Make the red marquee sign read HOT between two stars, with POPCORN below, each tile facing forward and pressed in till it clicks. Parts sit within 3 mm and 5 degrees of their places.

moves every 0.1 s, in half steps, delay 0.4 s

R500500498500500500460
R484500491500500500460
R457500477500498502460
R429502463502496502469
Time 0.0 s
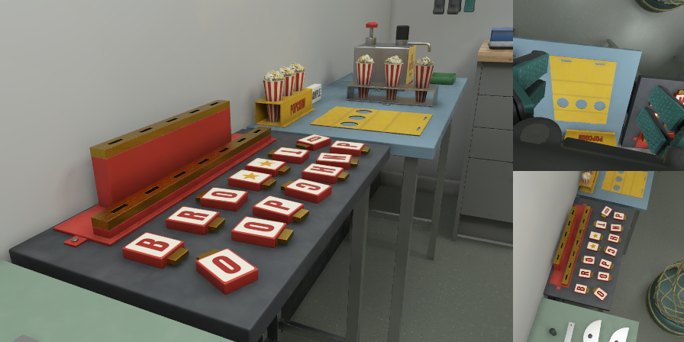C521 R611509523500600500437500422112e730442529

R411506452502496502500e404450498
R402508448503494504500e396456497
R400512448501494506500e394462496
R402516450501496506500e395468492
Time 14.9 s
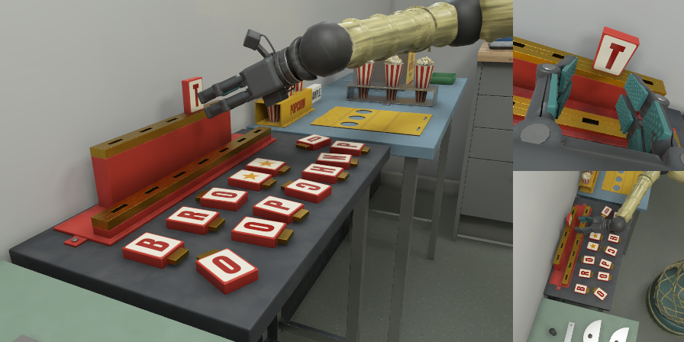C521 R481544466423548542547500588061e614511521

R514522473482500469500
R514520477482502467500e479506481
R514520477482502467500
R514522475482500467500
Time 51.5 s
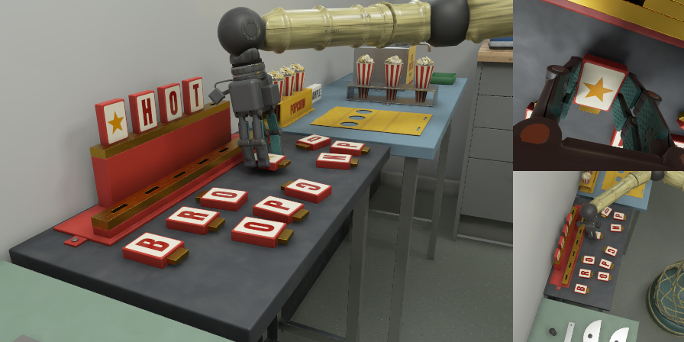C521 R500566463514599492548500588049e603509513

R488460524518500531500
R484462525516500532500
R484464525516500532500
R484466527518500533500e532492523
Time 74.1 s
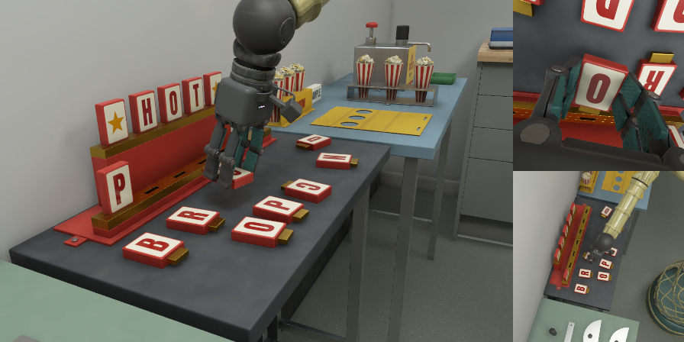C521 R487560423473595513435491424049e586450482

R505478491493534519500
R503478491491534518500
R499478494491532518500
R497480494491532520500
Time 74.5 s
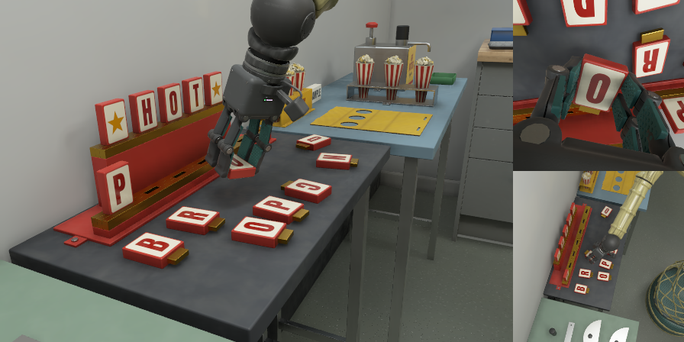C521 R488555422464592517420479444049e588443479

R495480493491532520500
R492480491491530520500
R488484492490530522500
R483488493488530522500e493506495
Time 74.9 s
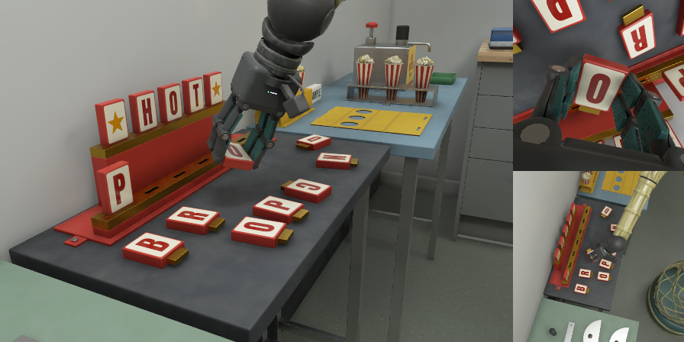C521 R488551420456587521413464467049e589438477

R481490495488530522500e491512497
R479492497488530522500
R479494495486528523500
R479496495486526523500
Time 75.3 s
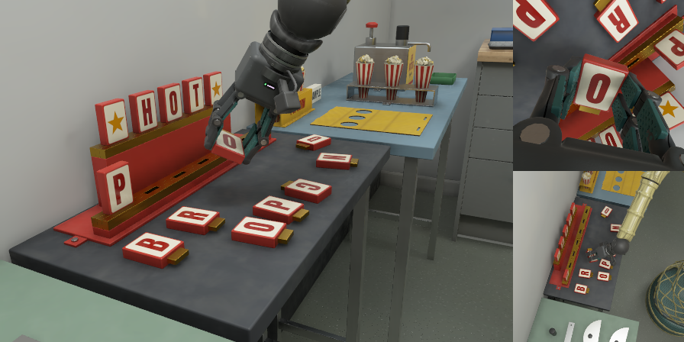C521 R486547419448582526415449490049e588437475

R479498497484526523500
R479500497484526525500
R479502497484526525500
R479502497484526525500
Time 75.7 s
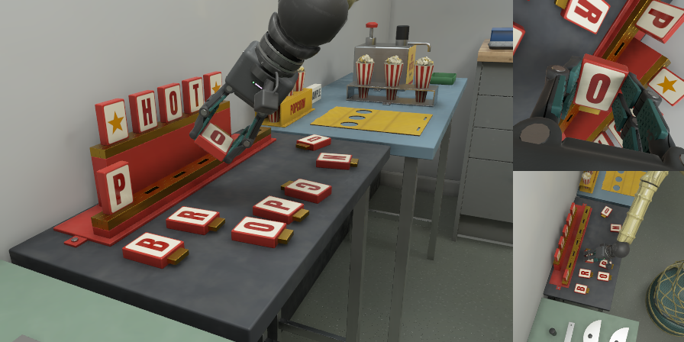C521 R481545418441575530425436515049e586440474

R480504499482524523500
R480504501482524525500
R480504501482524525500
R482502499482522525500
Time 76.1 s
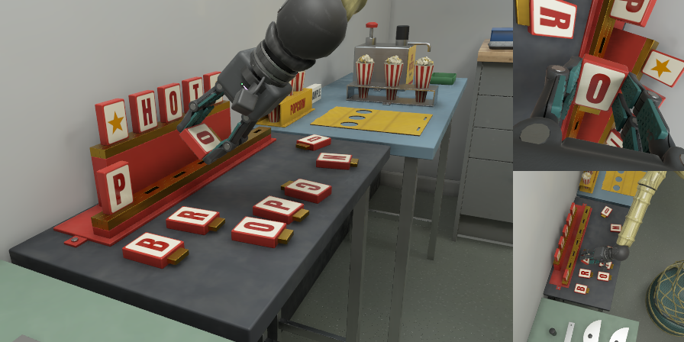C521 R477545417435568533443427537049e583446474

R482504499480520526500
R482504501480520528500
R482506501480520528500
R482506501478518526500
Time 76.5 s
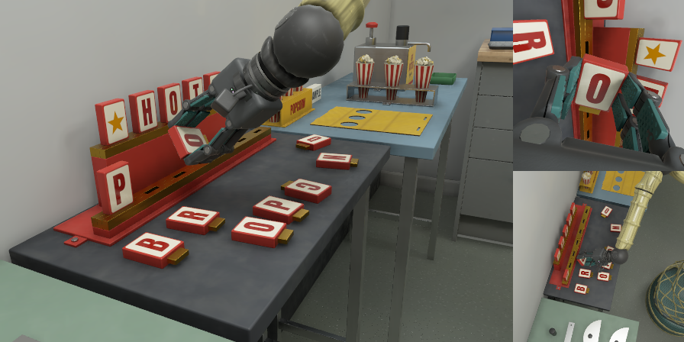C521 R472546418429560537465424555049e581453475

R482506501478518526500
R482506501478518528500
R482506501478516528500e491558510
R482508501478516528500e493556509
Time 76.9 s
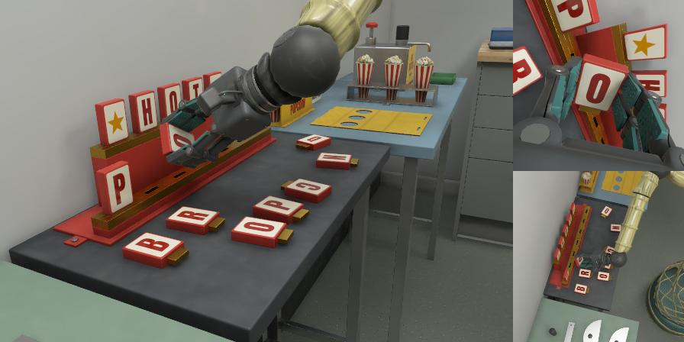C521 R468548418424551540489430570049e579463477

R484506503478514528500
R484506501476514528500
R484506501476512528500
R484510503476512528500
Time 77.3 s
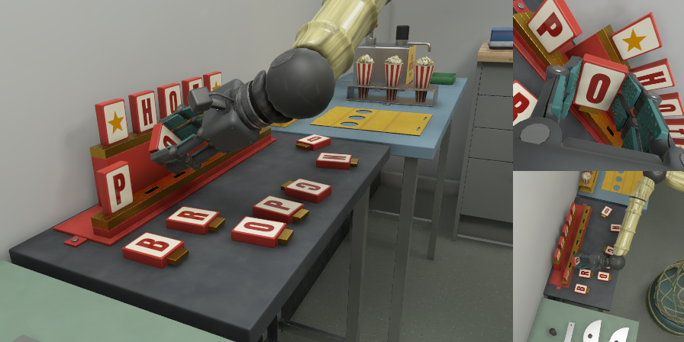C521 R464549418420542542513443581049e577474478

R487510504476512528500
R486508502476510528500
R488506502476510528500
R492508501476508528500
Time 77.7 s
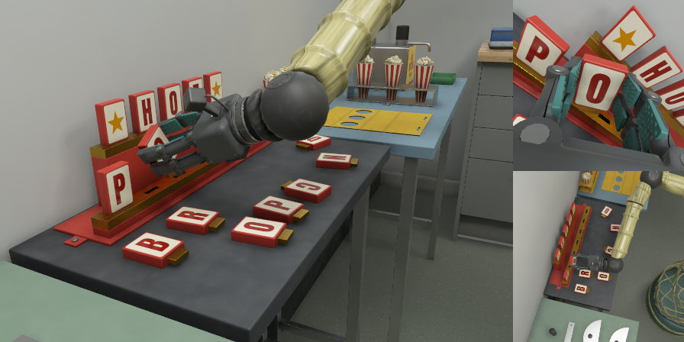C521 R461551419416532544531463587049e576485480

R494506501480506526500
R498502500485504519500
R500500500
hold
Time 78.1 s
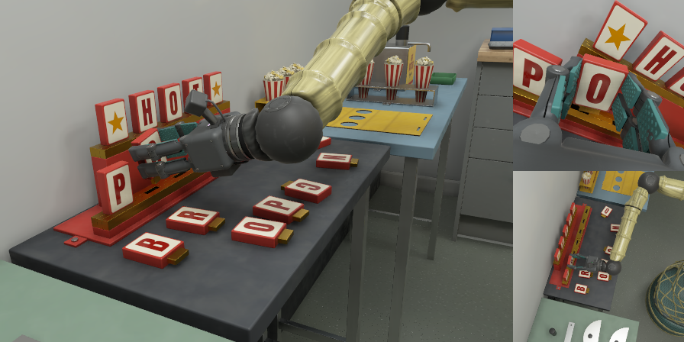C521 R458553419414523546544487589049e576497480

hold
R500508500
R498516500
R498516500
